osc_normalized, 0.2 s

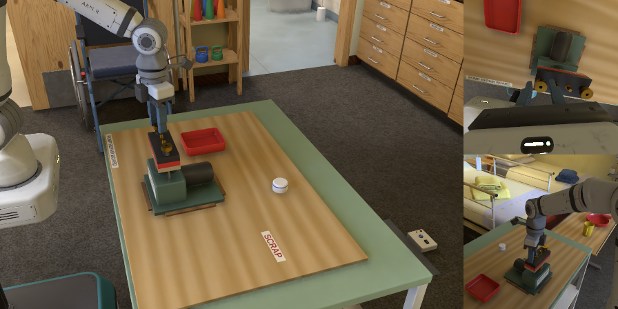R 461 -140 187, -1 0 -100, 33 -94 0, 34. Base. Camera 367 -1162 746, 23 81 -54, 96 -27 0

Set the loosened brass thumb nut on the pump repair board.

[0.001, 0.000, -0.002, -0.012, -0.004, -0.063, 0.38, 0.000, 0.000, 0.000]
